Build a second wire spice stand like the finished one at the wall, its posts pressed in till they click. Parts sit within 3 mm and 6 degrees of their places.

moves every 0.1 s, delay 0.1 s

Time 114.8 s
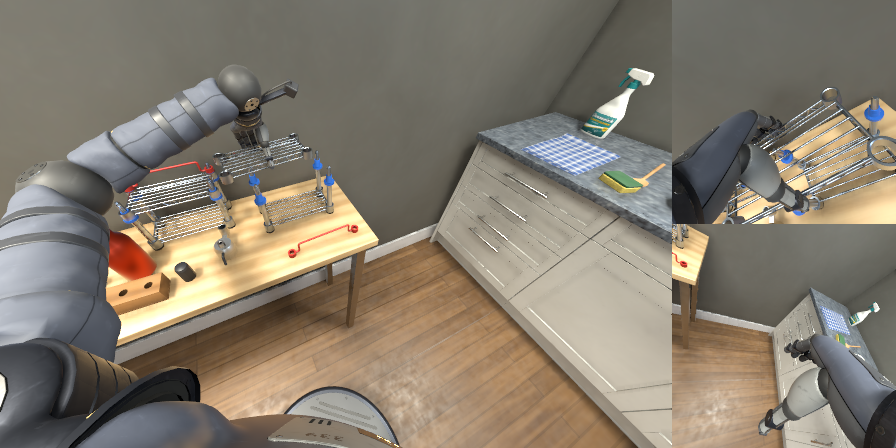C547 R625564276500600500509500600096t515488623i521606624m504606625r487607622l472604602e626557183 L452583395507600505547501412096t515513622i521397625m505400626r488400622l472403606e400556320

L523507512500505500500t500449499l500501500
L514507507500503500500
L507506503
hold
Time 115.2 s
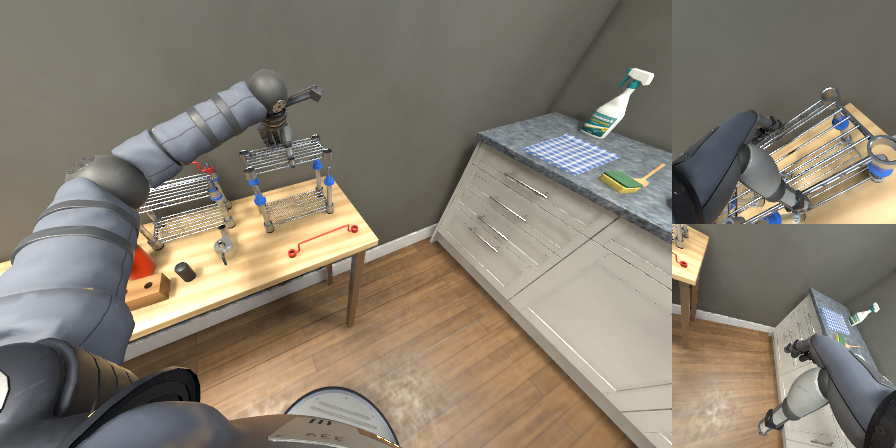C547 R625564276500600500509500600096t515488623i521606624m504606625r487607622l472604602e626557183 L463587401507600504539501408096t516513622i521397625m505400626r488400622l472404606e408557325

hold
hold
hold
hold
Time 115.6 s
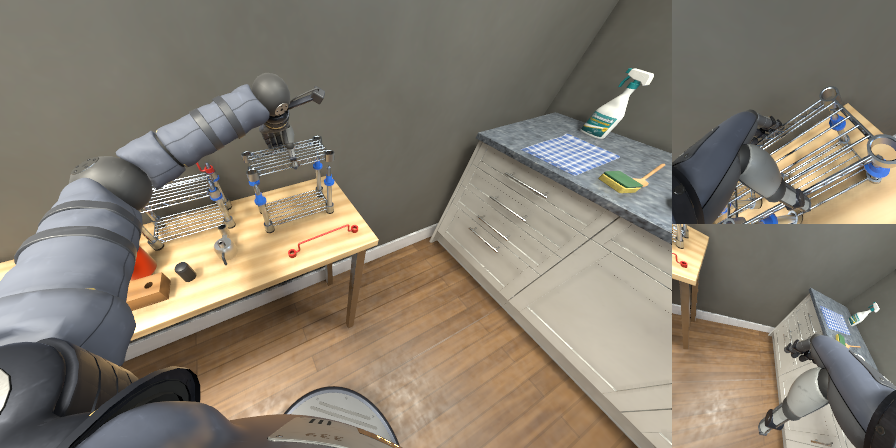C547 R625564276500600500509500600096t515488623i521606624m504606625r487607622l472604602e626557183 L464587402508600504538501408096t517514622i521397625m505400626r488400622l472404606e409558325

L498503499500499501500
L497508499500498502500t497449499i498536503r500512501l501500501
L498510499500499502500
L500509500
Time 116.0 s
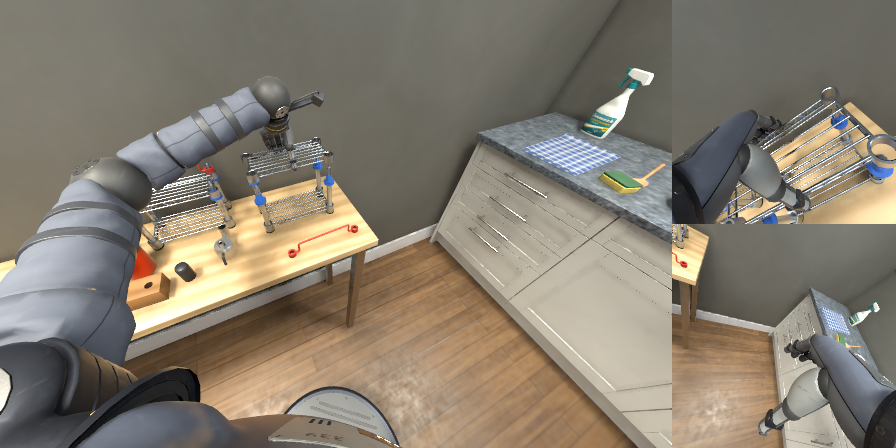C547 R625564276500600500509500600096t515488623i521606624m504606625r487607622l472604602e626557183 L463589401506600504540501408096t516513622i521397625m504400626r487400622l472404606e409558325

L500509500
L500510500
L500513499
L500515500t496448499i500535503r501511501
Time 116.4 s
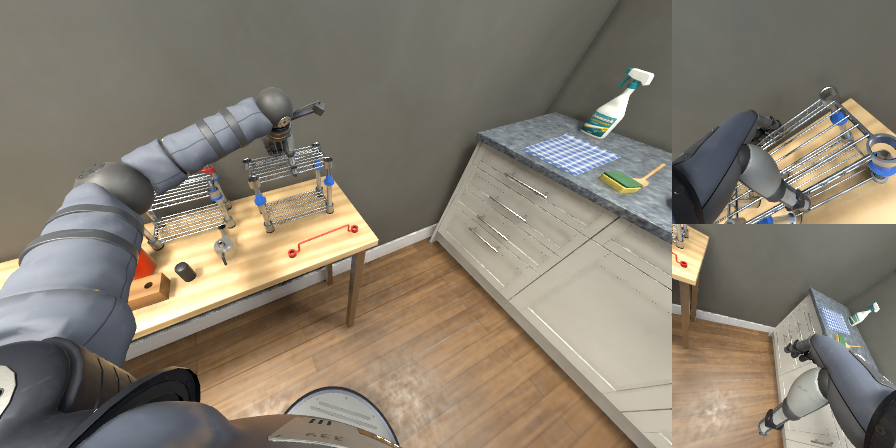C547 R625564276500600500509500600096t515488623i521606624m504606625r487607622l472604602e626557183 L463594401505600504540502408096t516514622i520397625m504400626r487400622l473404606e409560325

L500516500
L500516500
L500514500e498503498
L500513499
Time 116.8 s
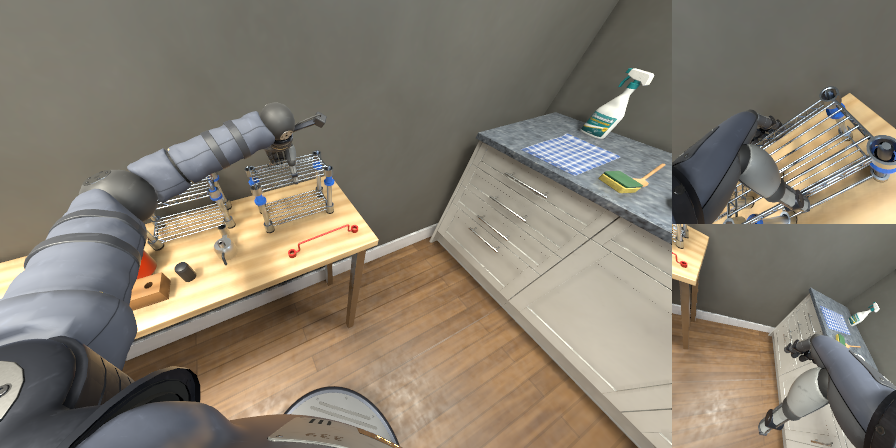C547 R625564276500600500509500600096t515488623i521606624m504606625r487607622l472604602e626557183 L463601402505600504540502408096t515513622i521397625m504400626r487400622l473403606e408564324

L499510499
L500509500t497460503i499526504m500521499r501509501
L500504500t499487503i500509502m500507500r500503501
Lt500501500i500499500m500499500r500499500l500499500
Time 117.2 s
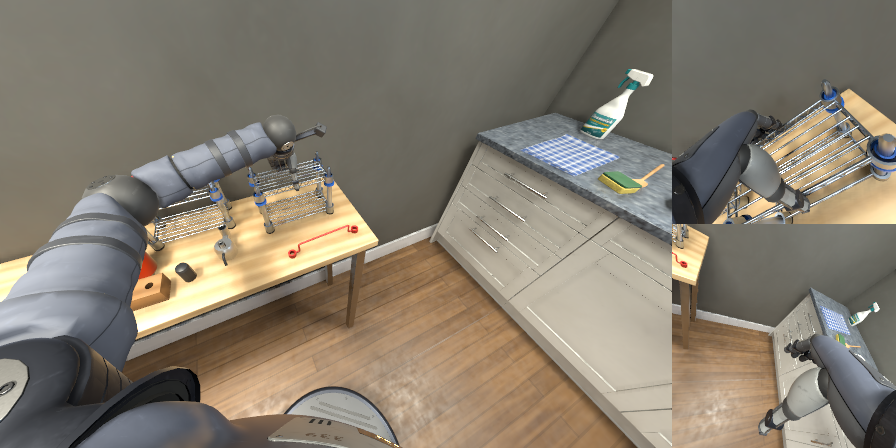C547 R625565276500600500509500600096t515488623i521606624m504606625r487607622l472604602e626557183 L463607402505600504540502408096t515514622i521398625m504400626r488400622l473403606e408566324

Lt500502500i500499500m500498500r500498500l500498499
Lt500502499i500498499m500497500r500497500l500497499
Lt500501500i500498499m500496500r500495499l500496498
Lt500506496i500489493m500488495r500488495l500491495
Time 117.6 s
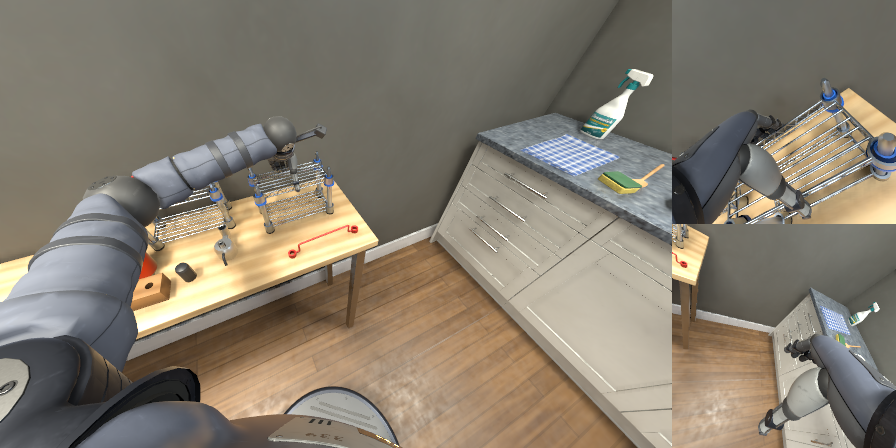C547 R625565276500600500509500600096t515488623i521606624m504606625r487607622l472604602e626557183 L463607402505600504540502408096t515519620i521395624m504397626r487397622l473402606e408566324

Lt500507495i500489493r500489494l499487492
Lt500504497i500494496r500492496
Lt500499500m500497498l499495497
Ll499497498
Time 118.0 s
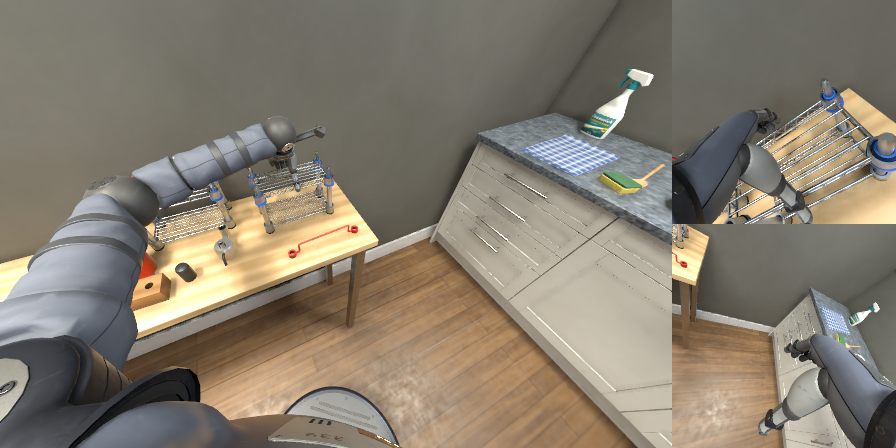C547 R625565276500600500509500600096t515488623i521606624m504606625r487607622l472604602e626557183 L463607401505600504540502408096t515525617i521385618m504386621r487385617l473390598e408566324

L500499500t500498500
L500494500
L500487500t500499500
L500478500
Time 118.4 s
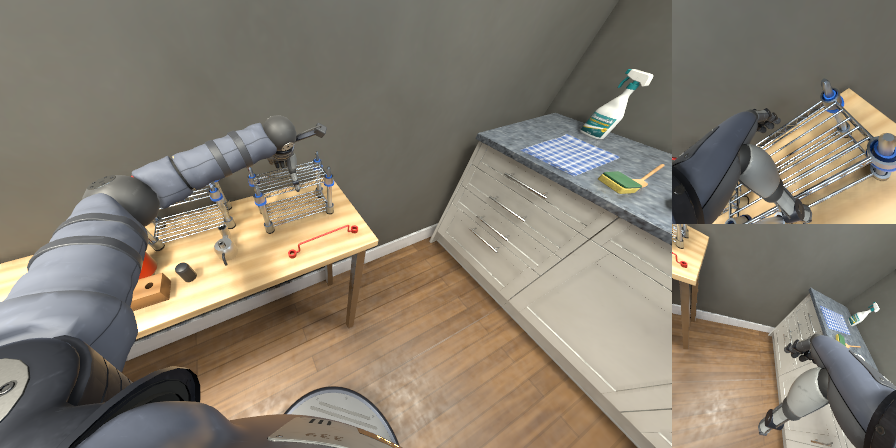C547 R625565276500600500509500600096t515488623i521606624m504606625r487607622l472604602e626557183 L463606401505600504540502408096t515522618i521385618m504385620r487384617l472387596e408565324

L500470499
L500471499
L500478500
L500488500
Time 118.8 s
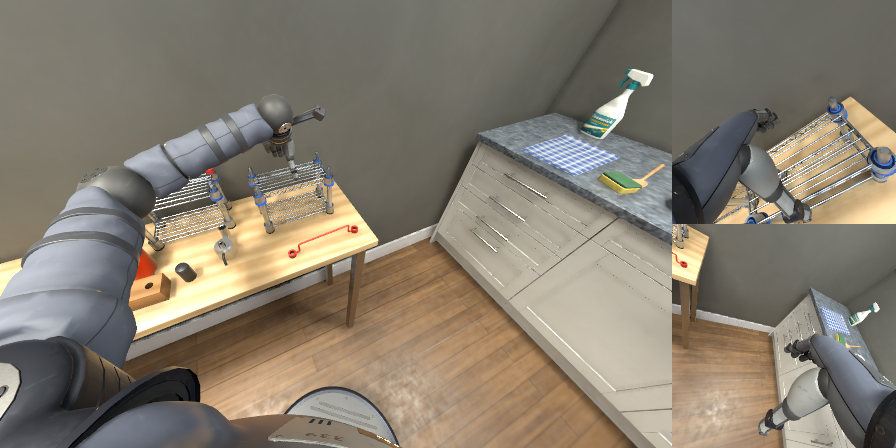C547 R625565276500600500509500600096t515488623i521606624m504606625r487607622l472604602e626557183 L463595401505600504540502408096t515521617i521385618m504385620r487384617l472387596e408561325

hold
hold
hold
Lt500499501i500501501m500503501
Lt500497502i498503502m500520500r500514503l500503502
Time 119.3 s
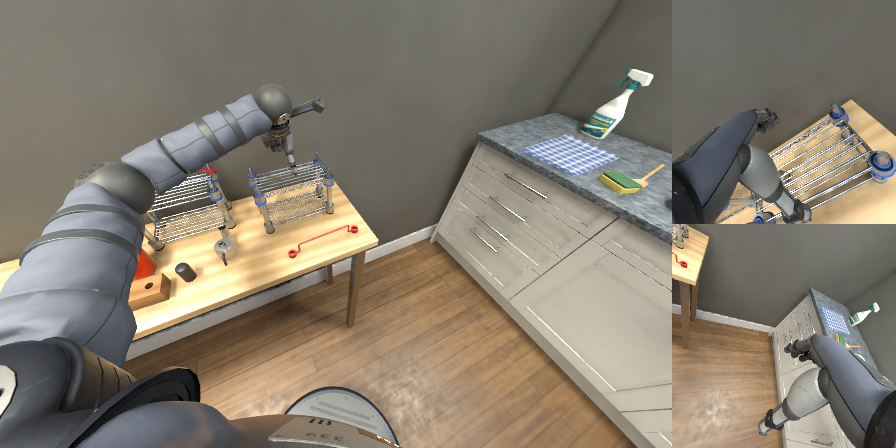C547 R625565276500600500509500600096t515488623i521606624m504606625r487607622l472604602e626557183 L463592401505600504540502408096t515521617i521385618m504385620r487384617l472387596e409560325

Lt500494504i496506504m500556485r500550497l502528511
Lt500492504i495508504m502563464r502569472l506562499
Lt500493503m503543457r503554453l507566469
Lt500496502m502516471r502523456l504541455
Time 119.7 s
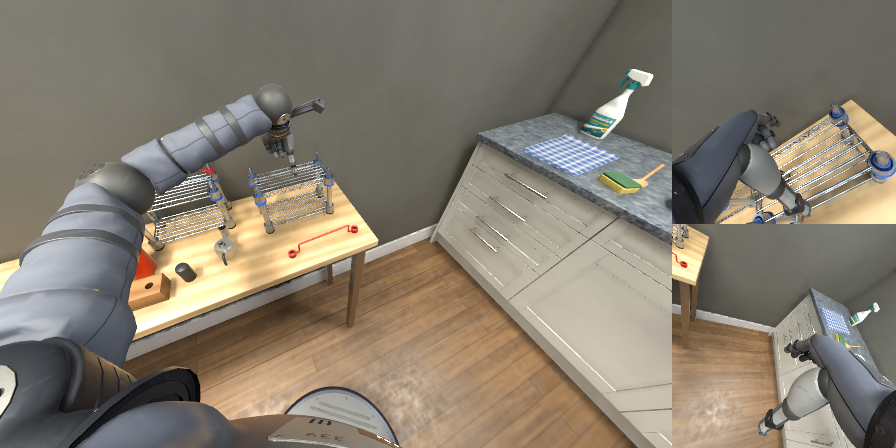C547 R625565276500600500509500600096t515488623i521606624m504606625r487607622l472604602e626557183 L463592401505600504540502408086t515516621i517391622m504440605r487437611l474421607e409560325

Lr501505477l501510468
Lm500501496l501500489
Lr500500498l501500498
Lr500500498l501500498
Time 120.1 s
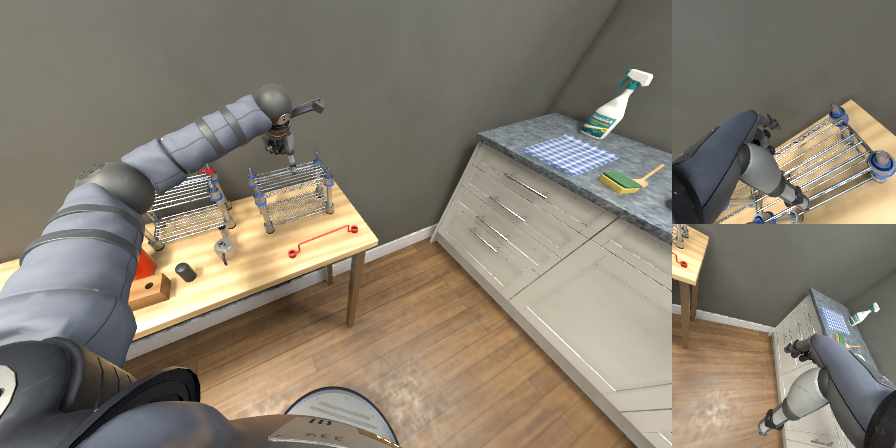C547 R625565276500600500509500600096t515488623i521606624m504606625r487607622l472604602e626557183 L463592401505600504540502408072t515512623i516394623m506456575r490460568l479461563e409560325

hold
Lr500500499
Ll500500499
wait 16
L505499494500500501500t500496501i499510502
L511499486t500489501i499518498e501495501
L519499475t500489501i500517495e503497502
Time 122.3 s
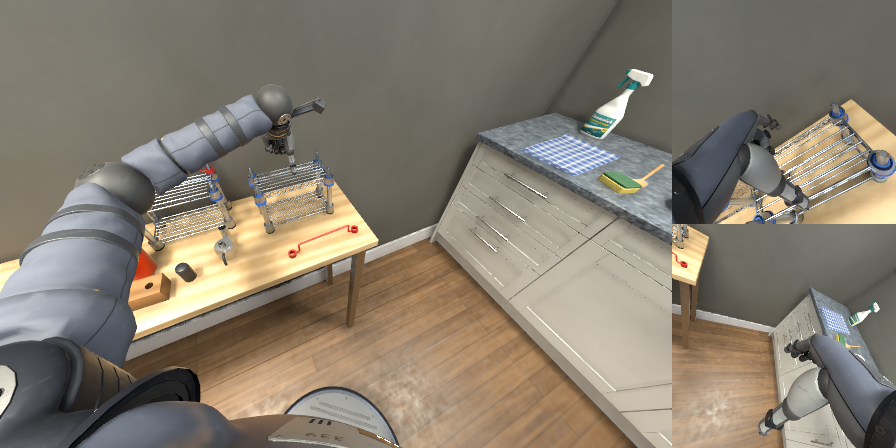C547 R625565276500600500509500600096t515488623i521606624m504606625r487607622l472604602e626557183 L464592400505600504540502408070t515511623i515397624m506457574r490460566l479461560e409560325

L525500466499500501500t500489499i500514486e505502502
Re501502501 L530506460498502502500t500490494i501512486e508504503
L530514457498503502500t500488486i501511490e508507503
L528525459498500502500t501489484i502510496e512512504
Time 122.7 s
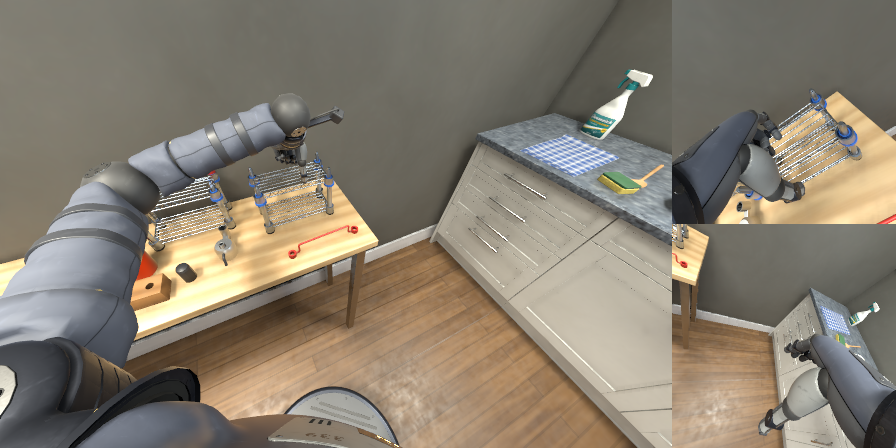C547 R625565276500600500509500600096t515488623i521606624m504606625r487607622l472604602e626558183 L474593387503600503539502408042t515495623i515421612m506457574r490460566l479461560e411561326

L524532464498497501500t501489488i502510499
L520539471498493501500t501489495i501505500
L516542477499490502500t501489498i500505500
L512539484499491501500t500493499i500502499l500500499
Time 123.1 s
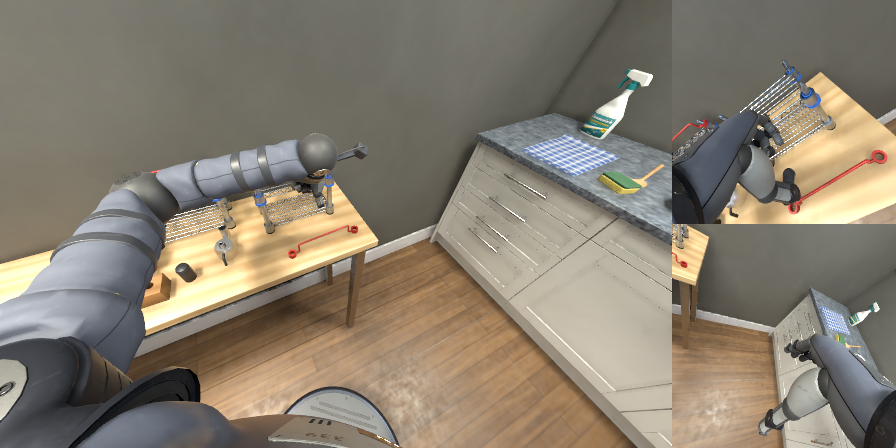C547 R625565276500600500509500600096t515488623i521606624m504606625r487607622l472604602e626558184 L485606371501600501543501410021t517481607i518433608m506457574r490460566l479461560e417568328

L508534490499493500500t500492497i502511495m500500498r500499498l500499498e511516500
L504527494t500499500i500501500m500499500r500499500l500500499
L501519497500499500500t500499501m500500501r500500501
L500510499t501500500i499500501m500500501r500500501
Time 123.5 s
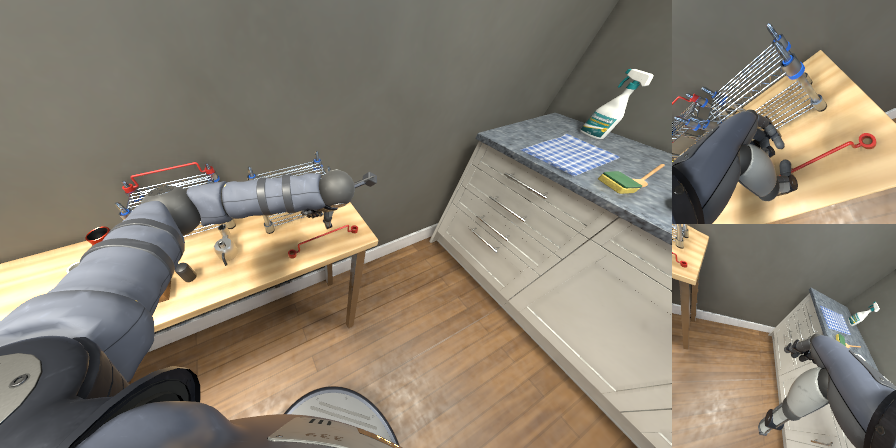C547 R625565276500600500509500600096t515488623i521606624m504606625r487607622l472604602e626558184 L489621365500600501552500414008t517471605i519440605m506456573r490459565l478461559e422575328

Lt501489496i502511495m500500497r500500498l501499498
Lt501499501i500499501m499500500r500500501l501500500
Lm500500501r500500501
L499501500t500505502
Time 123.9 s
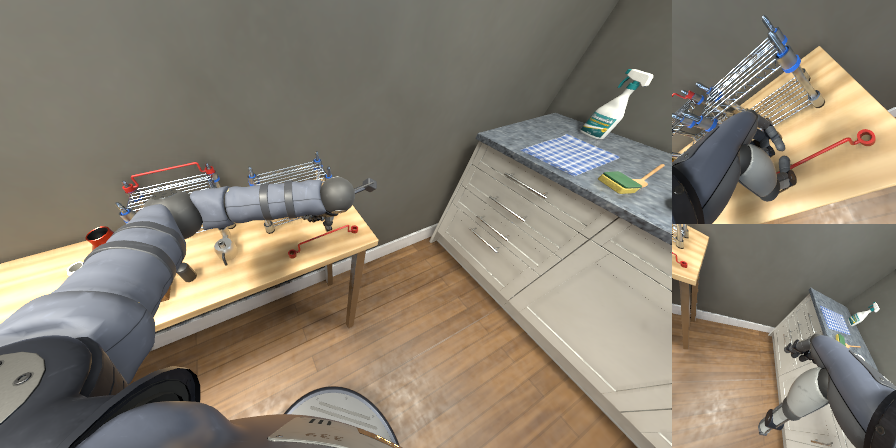C547 R625565276500600500509500600096t515488623i521606624m504606625r487607622l472604602e626558184 L489624365500600500552500415001t518466604i519443605m506456572r490460565l479461558e423576327

L499506499500499500500l500500501
L500512498
L500518499
L500523499499500500500
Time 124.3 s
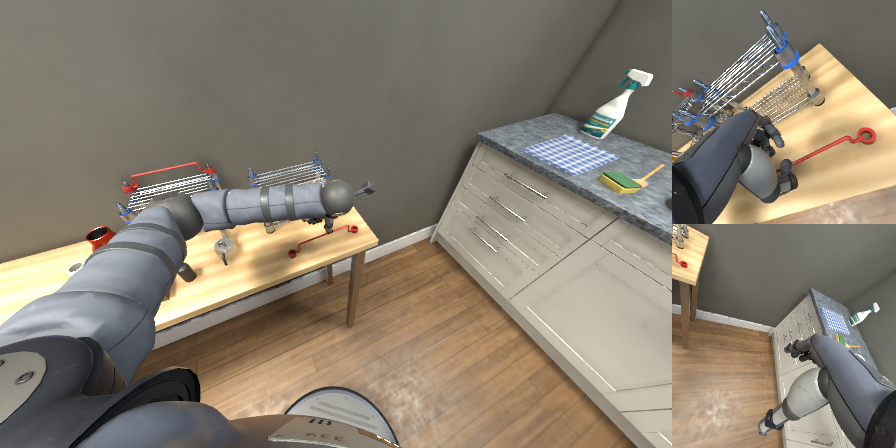C547 R625565276500600500509500600096t515488623i521606624m504606625r487607622l472604602e626558184 L489626365500600500553500415010t518471606i518436608m506456574r490460566l479461560e423578327

L500521499
L500517500t499496500i500504500
L499514500t499495500i500505500
L499511500t500496500i501505500
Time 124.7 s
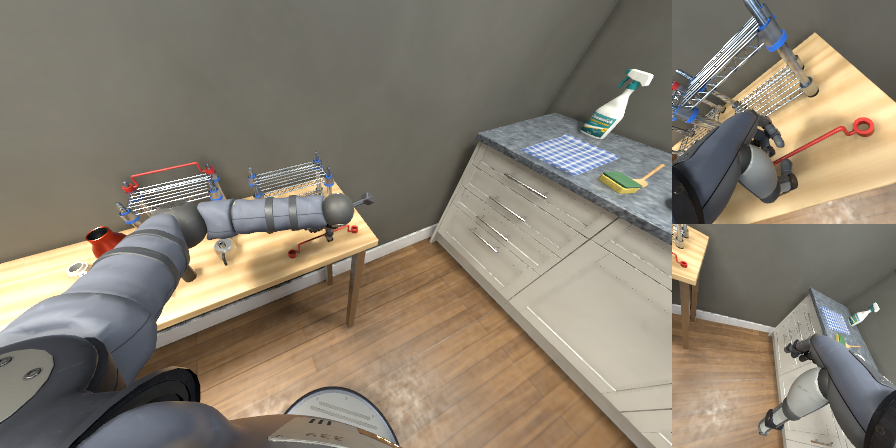C547 R625565276500600500509500600096t515488623i521606624m504606625r487607622l472604602e626558184 L489635365500600499553500415009t518470606i518437608m506456574r490460566l479461560e423582326

L500506500i501505500
Lt500498500i500505500e501497501
Lt500498500i500505500
Lt500497500i501505500
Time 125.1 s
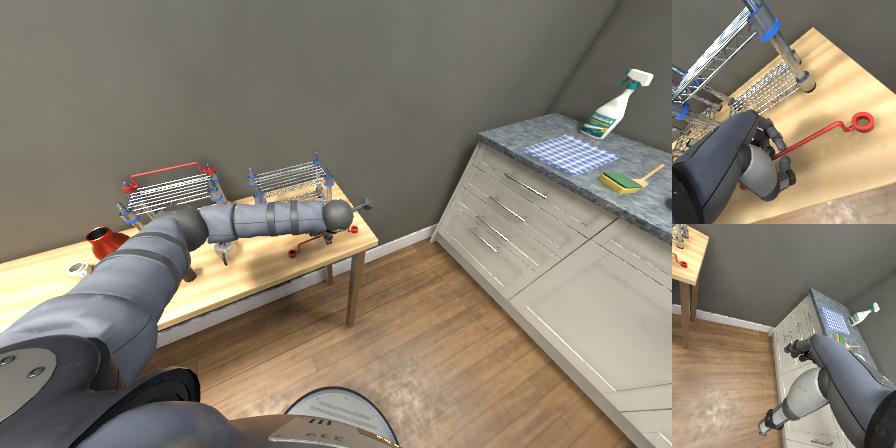C547 R625565276500600500509500600096t515488623i521606624m504606625r487607622l472604602e626558183 L489638364500600500553500415001t517465606i519443608m506456574r490460566l479461560e423583325

Lt500497500i501505499
Lt500501499i500502498
Lt500498498i500503497m500500498r500500498l500500498
Lm500500497r500500497l501500497
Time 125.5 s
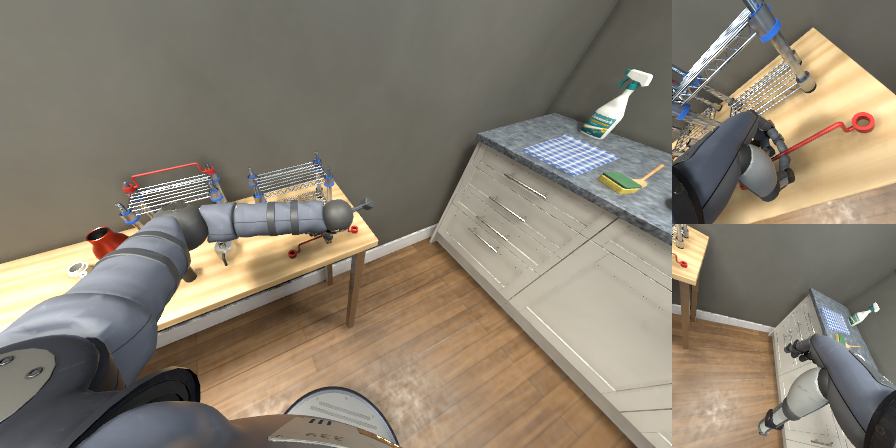C547 R625565276500600500509500600096t515488623i521606624m504606625r487607622l472604602e626558183 L489638365500600500553500415000t517464607i519447609m506456574r490460566l479461560e423583326

Lt501496498m500500497r500500497
L500499500i501503499m500500497r500500497l501499497
L500495500m500500497r500500497
L500490500m500500497r500500497l500500498
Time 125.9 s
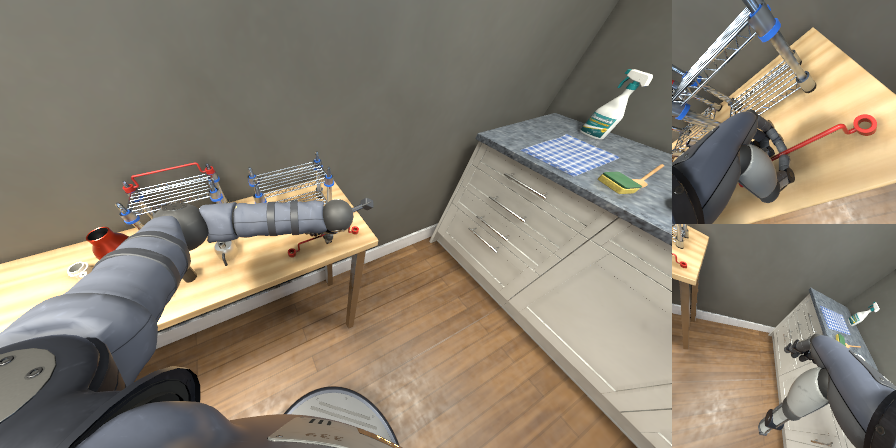C547 R625565276500600500509500600096t515488623i521606624m504606625r487607622l472604602e626558183 L489638365500600500553500415000t518464606i519447608m507456571r490460563l479461556e423583326

L500484500i500504498m500500497r500500497l500500498
L500480500
L500481500m500500497r500499498l500499498
L500486500
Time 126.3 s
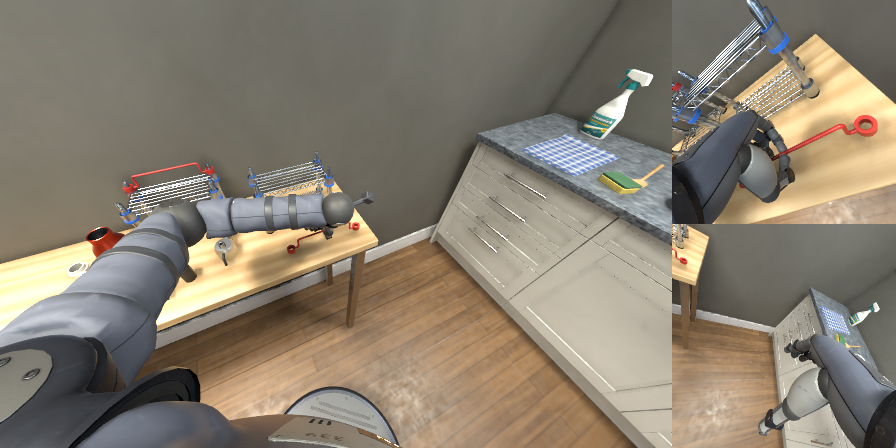C547 R625565276500600500509500600096t515488623i521606624m504606625r487607622l472604602e626558183 L489632365500600500553500415000t518464606i519447608m507456567r490460559l479460554e423580326

L500493500
Lm500499499r499499499l500499500
hold
hold
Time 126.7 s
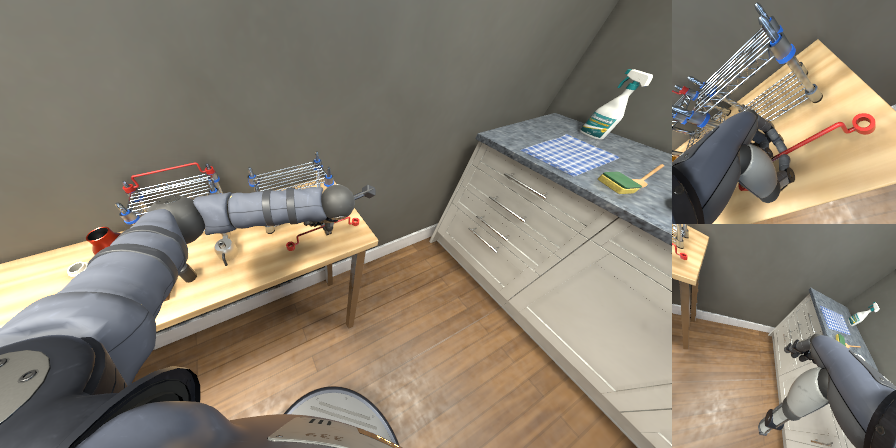C547 R625565276500600500509500600096t515488623i521606624m504606625r487607622l472604602e626558183 L489628365500600500553500415000t518464606i519447608m507456565r490459558l478459552e423579327

L499493503
L497487507
L496479512500501500500
L495472516e497483504
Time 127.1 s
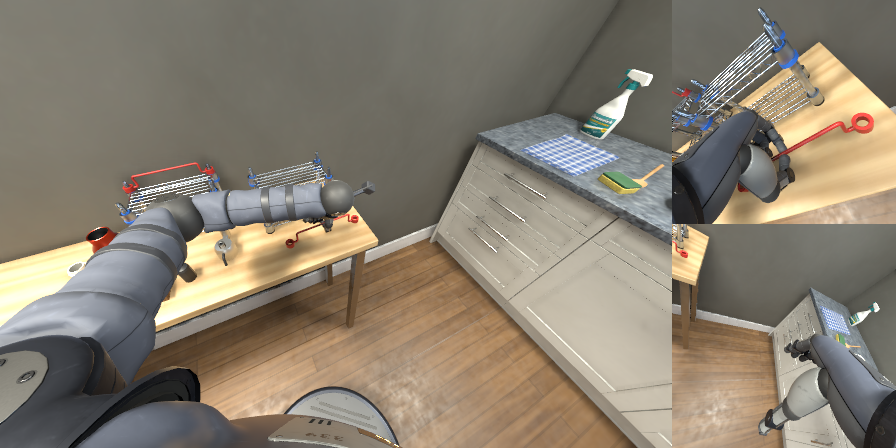C547 R625565276500600500509500600096t515488623i521606624m504606625r487607622l472604602e626558183 L488626366500600500553500415000t518464606i519447608m507455564r490458558l478459552e422578327

L493463521501501500500e496477505
L492456525501502500500e497474505
L491451528
L489450530500501500500
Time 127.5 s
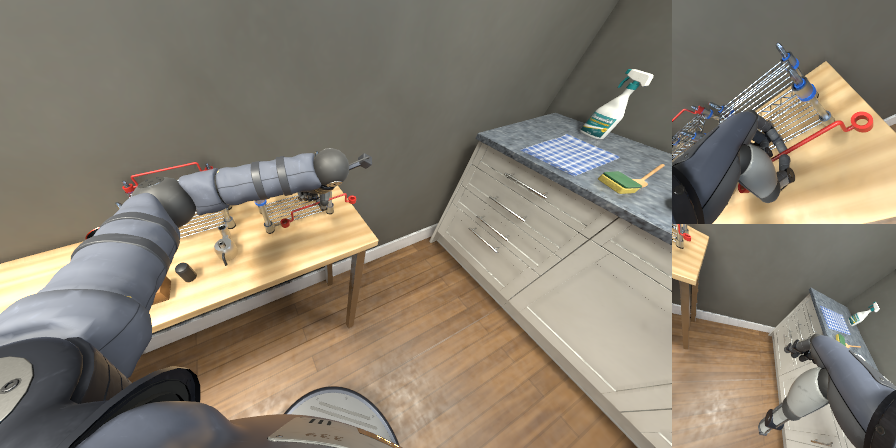C547 R625565276500600500509500600096t515488623i521606624m504606625r487607622l472604602e626558183 L485610375500600500551500414000t518464606i519447608m507455564r490458558l478459552e421568329

L485451532500502500500
L480454535
L473462537
L467470537501500500500e493482499
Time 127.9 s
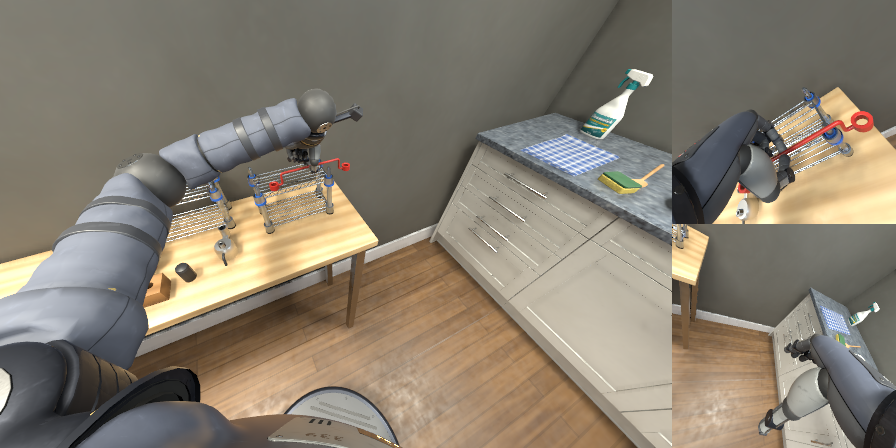C547 R625565276500600500509500600096t515488623i521606624m504606625r487607622l472604602e626558184 L479589389500600500549500413000t518464606i519447608m507455564r490458558l478459552e421558330

L463481536501499500500e492487497
L463491534e494493498
L468501528501499500500e494498498
L475506522
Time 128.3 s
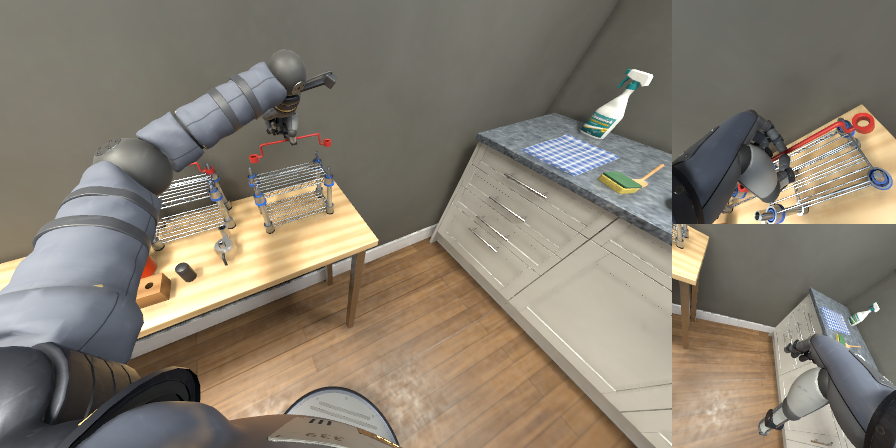C547 R625565276500600500509500600096t515488623i521606624m504606625r487607622l472604602e626558184 L464580405500600500549500413000t518464606i519447608m507455564r490458558l478459552e419552330

L485511513
L493512506
L498507502
hold
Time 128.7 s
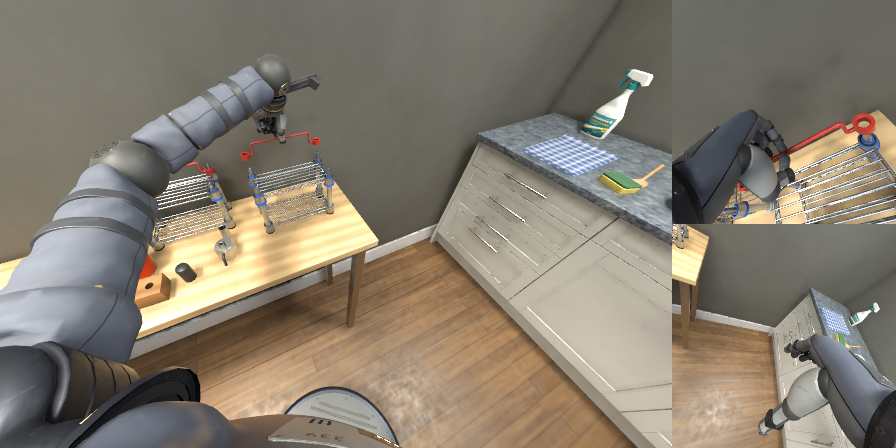C547 R625565276500600500509500600096t515488623i521606624m504606625r487607622l472604602e626558183 L456584412500600500550500413000t518464606i519447608m507455564r490458558l478459552e417553329

hold
L500507499
L500513500501501499500
L500514500
